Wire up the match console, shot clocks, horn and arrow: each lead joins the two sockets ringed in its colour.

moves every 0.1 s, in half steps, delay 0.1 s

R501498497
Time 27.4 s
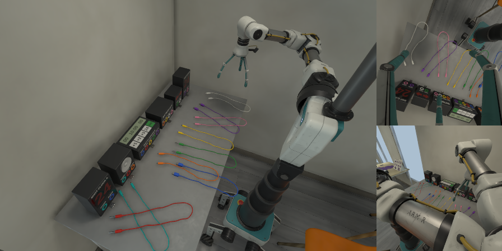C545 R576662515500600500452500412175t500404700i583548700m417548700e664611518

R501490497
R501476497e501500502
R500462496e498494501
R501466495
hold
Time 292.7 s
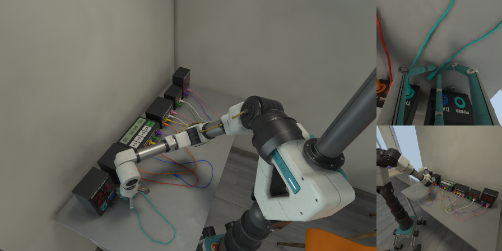C545 R436747361484598506436494424023t500481700i515509699m484509700e518678412

Ri502500500
Ri502500501
hold
hold
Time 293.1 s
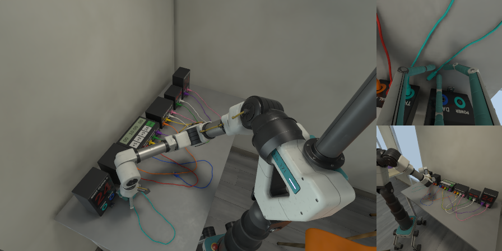C545 R436747361484598506436494424024t500481700i515509699m484509699e518678412

hold
hold
R505480497e502502499
R505462497i502500501
R494442501500500507500
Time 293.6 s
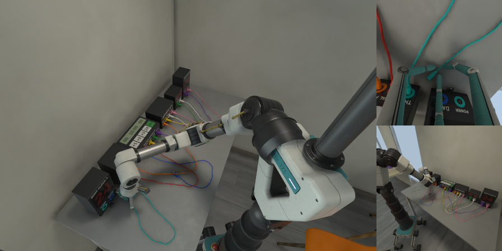C545 R437745360484598506436494424025t500481700i517509700m484509699e519678412

R482436509498500513500i499500500
R475442513498500515500
R477454512497500514500i499500499
R485472506
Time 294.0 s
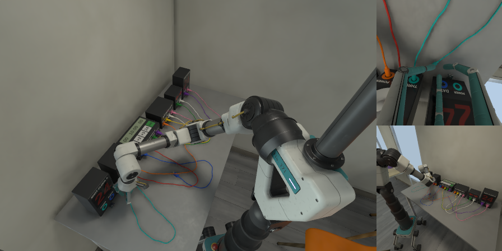C545 R432735362476597505436488424024t500481700i516509700m484509699e518676415

hold
hold
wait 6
R503510501499508491500
R503526501499518479500
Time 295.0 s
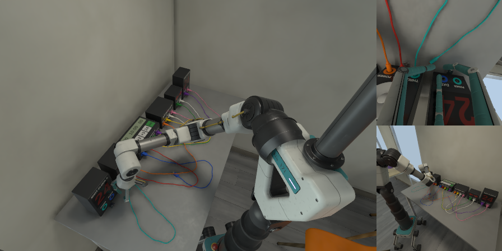C545 R431734363475597505436487424024t500481700i516509699m484509699e518676415

R501536502497526472500
R502540499496526470500
R502540499497520476500
R504542500498512485500
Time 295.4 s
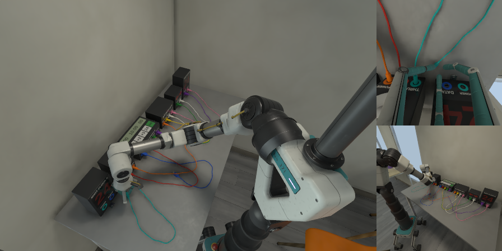C545 R432741363492600505425498434024t500481700i516509699m484509699e513677408

R504536500500506493500
R504528500
R502514499
hold
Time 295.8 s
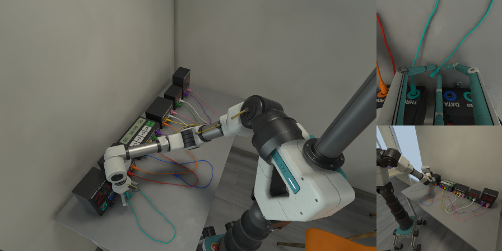C545 R433747363498600505422501437024t500481700i516509699m484509699e512677406

hold
Rt500503500i498499500m502499500
R503498498t500506500i496498500m504498500
hold
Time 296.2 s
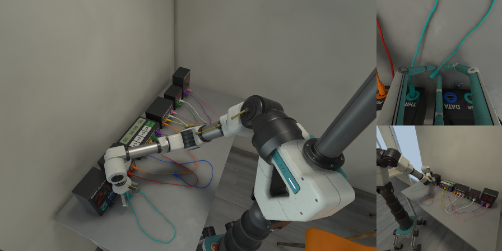C545 R433748363498600505422501437021t500483700i515509699m485508699e512677406

Rt500506499i496498500m504498500
R502498499t500506499i496498500m504498500
Rt500501500i496498500m499500500
Rt500499500i496497500m499500500
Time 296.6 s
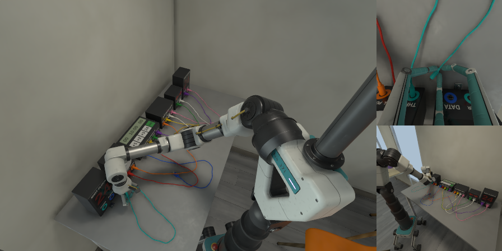C545 R433748363498600505422501437012t500489700i511507700m488508700e512677406

Ri496497500
Ri495497500
Ri495497500
Ri495497500
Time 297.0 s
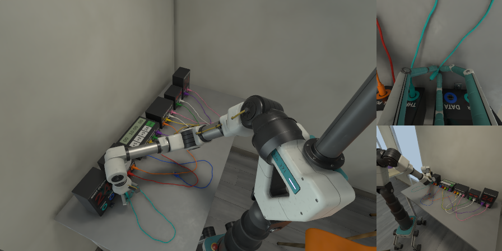C545 R433748363498600505422501437010t500487700i506504700m487508700e512677406

Ri495497500
Ri495496500
Rt500504499i495496498m505497499
Rt500511496i488492493m513492495
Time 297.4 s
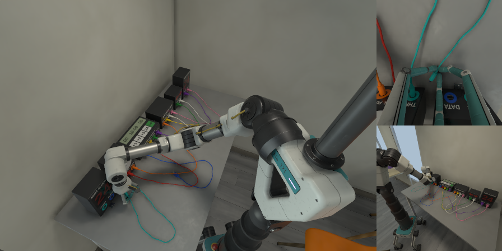C545 R433748363498600505422501437007t500487700i502502701m487508700e512677406

Rt500517494i481488489m519488492
Rt500512496i485490492m511493495
R502498499
hold
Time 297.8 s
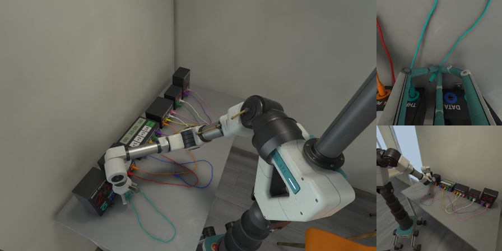C545 R433748363498600505422501437000t500489699i502502700m494504697e512677406

hold
hold
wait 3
R503488498t500517493i478486488m517490492
R503472498t500522491i472483484m522487489
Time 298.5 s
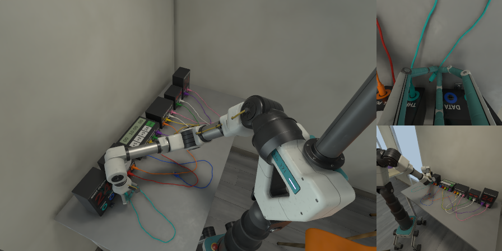C545 R433748363498600505422501437000t500489699i502502700m495503697e512677406

R505450497m522487489
R505434492t500522491i472483483m522487489
R504434479500492500500
R502444464500482500500
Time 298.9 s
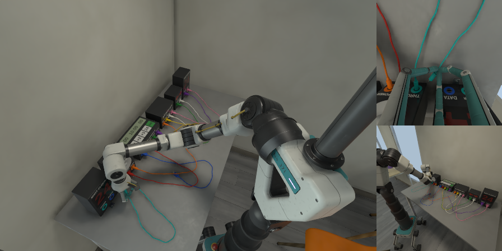C545 R433739363497600505422501437000t500490699i502502700m495503697e511676407

R499462447501472502500
R496476435501464502500
R494484427501460502500
R494490427501460502500e466486471
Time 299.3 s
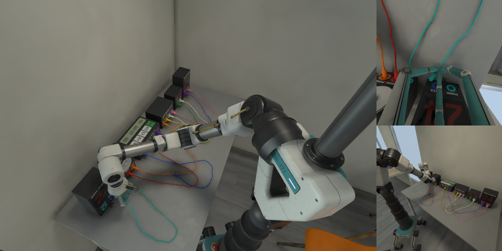C545 R432733352495600505437501422000t500490699i502502700m495503697e506674403

R490494433501460502500e464478479
R486502445501460502500e467478485
R479518468501458502500
R472534489501460502500
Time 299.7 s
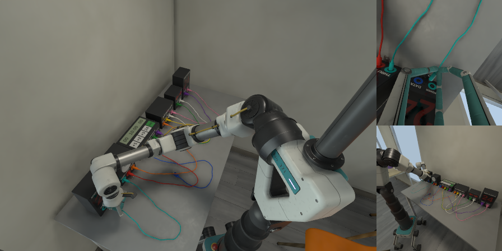C545 R429734342494600504459501409000t500490699i502502700m495503697e500671399

R470540504501470502500
R473536509499480503500
R482522506
hold
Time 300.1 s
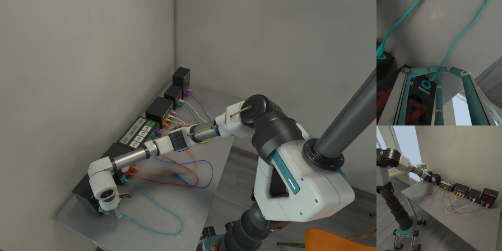C545 R424741343492600503473501404000t500490699i502502700m495503697e499670398

hold
hold
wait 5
R496498500501504502500
R488498503502508503500
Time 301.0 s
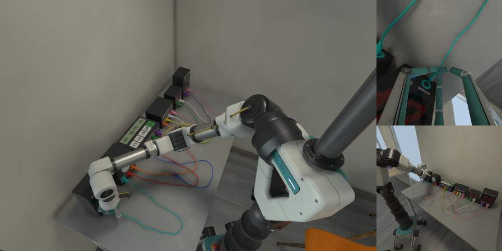C545 R424741343492600503473501404000t500490699i502502700m495503697e499670398

R486496504502508503500
R488496503
R492496502
R492498502
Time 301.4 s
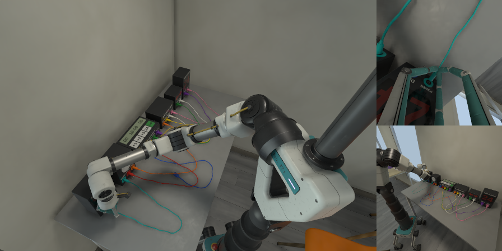C545 R421741344490599504469501405000t500490699i502502700m495503697e498669397

R492498502
R492498502
Rt500526489i468481480m525485486
R495496503t500529487i464478477m529483484
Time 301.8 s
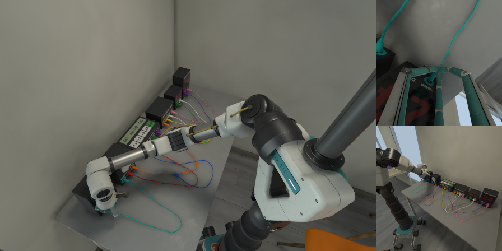C545 R420741344491599504469501405000t500490699i502502700m495503696e497669396

Rt500532485i461477474m532481481
hold
hold
hold
hold
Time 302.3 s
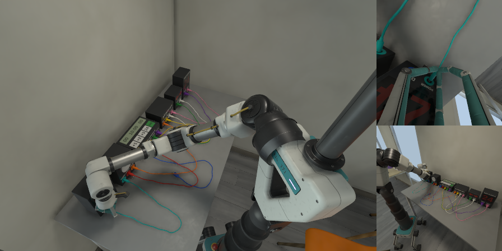C545 R420741344491599504469501405000t500490698i502502699m496503696e497669396

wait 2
R498498504506500515500t500538480i453472465m540477474
R498498504511500526500t500540479i451471463m542476472
R494496506511500526500i451471462m542475471
R487492510t500540479
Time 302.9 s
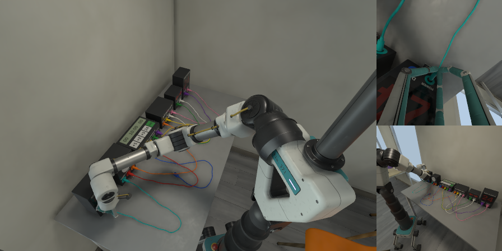C545 R420741344480598508469502405000t500491698i501502699m498503696e500670399

R479492512
R477494516
hold
hold
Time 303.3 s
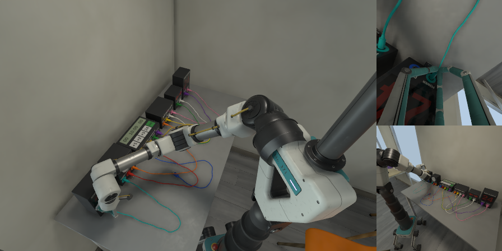C545 R418741345479597509470502405000t500491698i502502699m498503695e500670399

Rm540475472
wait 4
R491494508t500534484i458475471m533479479
R498494504t500529487i463478476m527482484
R503496501t500525489i467480480m523485487
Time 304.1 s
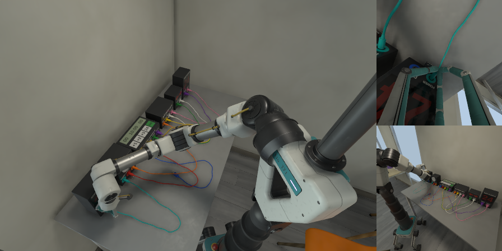C545 R418741345479597509469502405000t500490698i502502699m498503696e500670399

R508498498t500523490i470482482m521486489
Rt500516494i480487488m514491494
Rt500503498i499498496m499499500
Rt500493501i513506500m489505504
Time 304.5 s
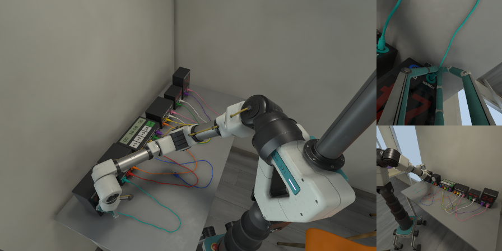C545 R419741345478597509469502405000t500490698i502502699m496503695e500671400

Rt500491501i515507500m487506504
R505496497t500491502i516506501m489505503
Rt500497501i506503501
Ri500500501m499500500
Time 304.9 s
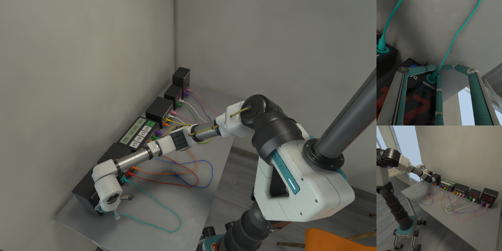C545 R419741345478597510469502405026t500481699i518510699m484509699e500671400

Rt500501500i498499500
Rm501500500
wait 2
R509478499
R520460502
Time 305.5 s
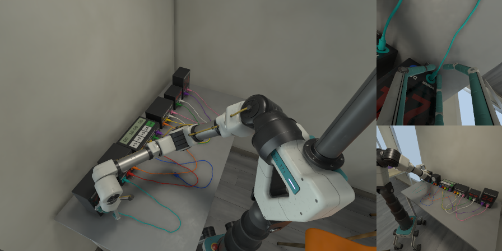C545 R419740344478597510469502405024t500481700i516509699m484509699e500671400

R543452521497504499500
R569456541496508500500
R587462560494512501500
R597464565494512501500
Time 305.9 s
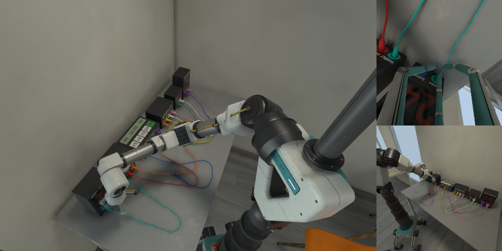C545 R430733350478597508465500406024t500481700i516509699m484509699e506670410

R599472569494512501500
R599480569494512501500
R602492569494512501500
R602498569494512501500
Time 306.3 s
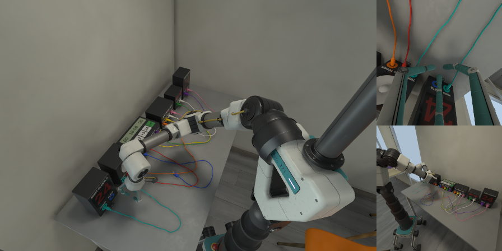C545 R447729363476597506458495409024t500481700i516509699m484509699e520668428

R602504569494512501500
R601506568493510500500
R601508568493510500500e600446585
R601510568494512501500e607444578
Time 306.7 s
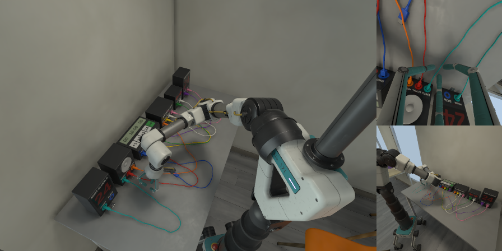C545 R465730376476597503452491413024t500481700i516509699m484509699e537660445

R601510568494512501500e601428575
R597508565494512501500e590410572
R590506561496510500500e587414560
R583506553496508500500e593430542
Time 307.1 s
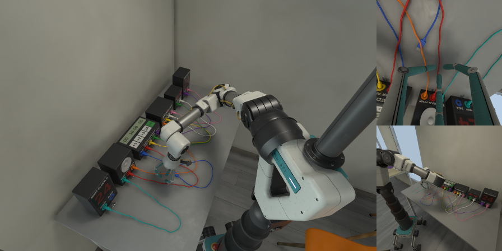C545 R482732388475597500446486417024t500481700i516509699m484509699e554647457

R568506543496508500500e587454525
R549504531e571472513
R526502517
R511500507
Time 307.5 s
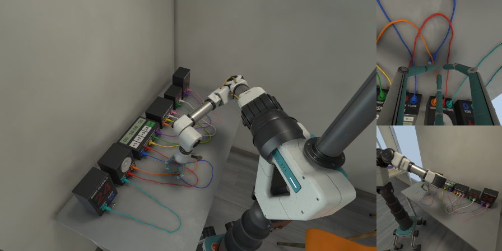C545 R492733394474597499444484419024t500481700i516509699m484509699e565642460

hold
hold
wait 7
R500500496
hold
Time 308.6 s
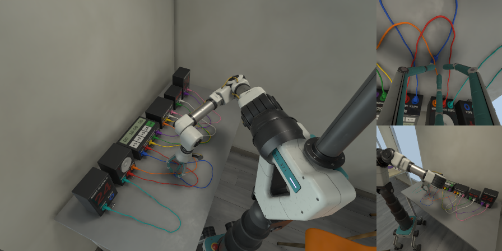C545 R492733395475597499444485419024t500481700i516509699m484509699e567641460

hold
R501498497
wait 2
R505512497504502491500e499524491
R510528497504502479500e493552476
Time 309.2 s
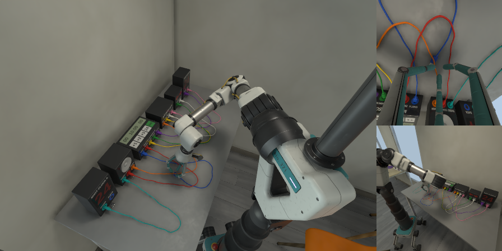C545 R492733394475597499444485419024t500481700i516509699m484509699e567642459

R511542496505502469500e485576463
R512546493506500466500e482578457
R510546494504500476500e487562463
R509542495502500487500
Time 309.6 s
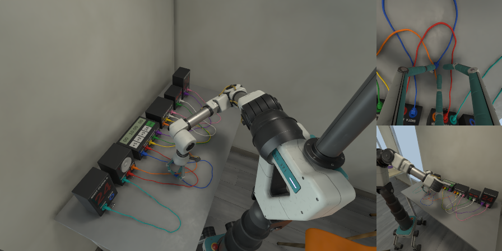C545 R495741394492600503441498419024t500481700i516509699m484509699e564656452

R505534497
R503524498
hold
hold
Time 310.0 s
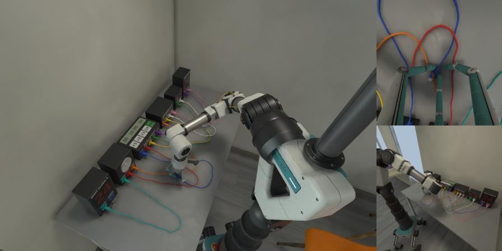C545 R496747394496600503441500419024t500481700i516509699m484509699e565659450

hold
R502498499t500503500i498499500m502499500
Rt500505500i496498500m504498500
R502500499t500505500i496498500m504498500
Rt500505500i496498500m504497500
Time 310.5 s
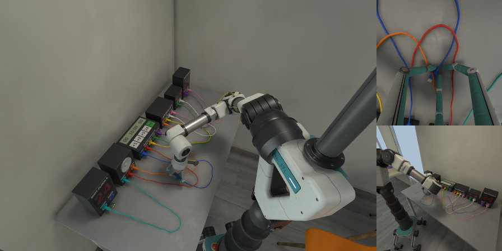C545 R496748394496600503441500419017t500485700i513507699m487508700e565659450

Rt500501500i496498500m500499500
hold
Ri496498500
Ri496498500
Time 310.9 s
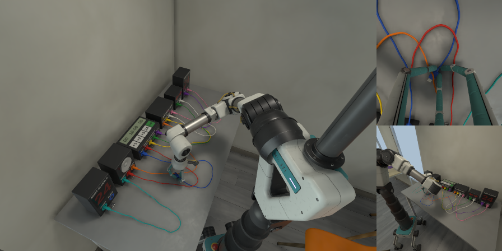C545 R496748394496600503441500419013t500486700i509505699m487508700e565659450

hold
Ri496498500
Ri496497500
Ri496497500
Ri495497500
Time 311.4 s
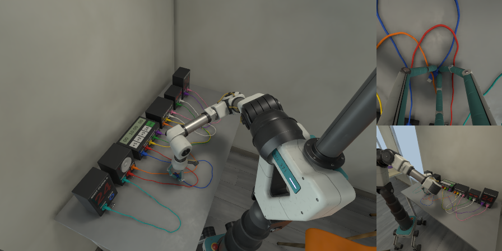C545 R496748394496600503441500419010t500486700i505503700m487508700e565659450

Ri495497500
Rt500504499i496497498m504498499
Rt500511496i489493494m512493495
Rt500517494i482489490m519489492
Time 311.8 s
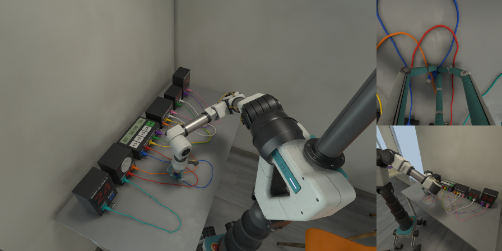C545 R496748394496600503441500419004t500487699i501502699m491506698e565659450

Rt500513496i486491493m512492495
R501498497
hold
R501500497
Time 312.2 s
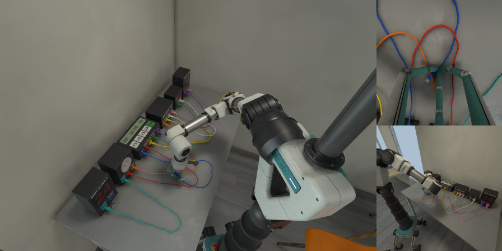C545 R496748394496600503441500419001t500489699i501502699m493504697e565659450

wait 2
Rt500513495i484489492m512493495
Rt500515494i482488490m514492494
Rt500516494i480487489m516490493
hold
Rt500514495i482488491m513492494
Rt500516494i480487489m515491493
hold
Rt500514495i483489491m512493495
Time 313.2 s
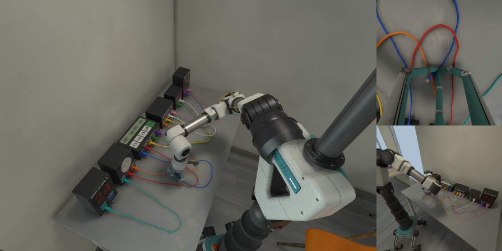C545 R496748394496600503441500419000t500489699i501502699m494504697e565659450

Rt500513495i484490492m511493495
R508496493t500515495i482489491m513492495
R515492486t500516494i480487489m515491493
R528492476t500514495i483489491m512493495
R537494469t500511496i486491493m509494496e528514488
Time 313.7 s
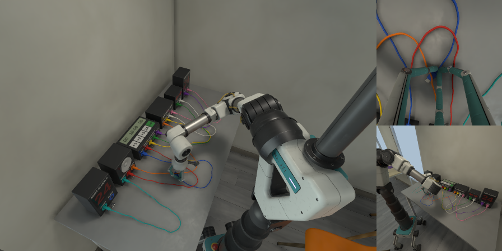C545 R498748393496600503441500419001t500489699i501502699m494504697e566660450

R541498466e539526476
R536498471e536524478
R524498481e521512488
hold
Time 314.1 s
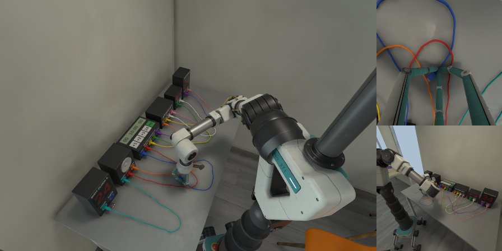C545 R504747388496600503441500419001t500489699i502502699m494504697e571663447

hold
hold
hold
hold
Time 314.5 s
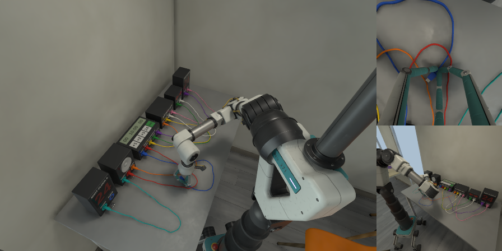C545 R505747387496600503441500419001t500489699i501502699m494504697e571664446

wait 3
R511498491
R522498482e524512486
R531498474e538522475
R531498474e536522474
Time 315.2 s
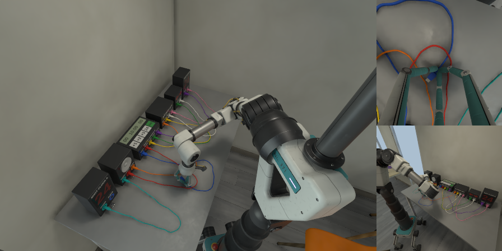C545 R507747385496600503441500419001t500489699i501502699m494504697e575666444

R522498482e521510485
R510498489
hold
hold
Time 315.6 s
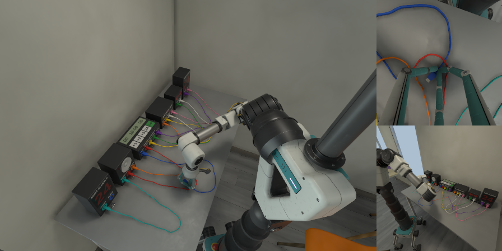C545 R510747383495600503441500419001t500489699i501502699m494504697e578668442

hold
hold
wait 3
R502486499t500517493i478486488m517490492
R501468497502498499500t500522491i473483484m522487489
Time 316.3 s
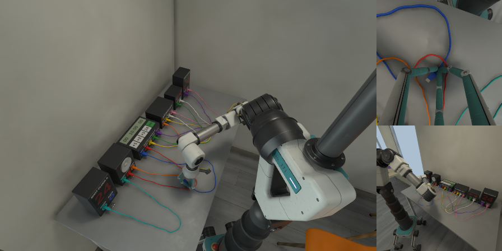C545 R510747383496600503441500419001t500489699i501502699m494504697e578668442

R498442497502496499500t500522491i472483484m523487489
R486424492500492500500t500522491
R456430477501490502500m522487489
R423450460501488502500
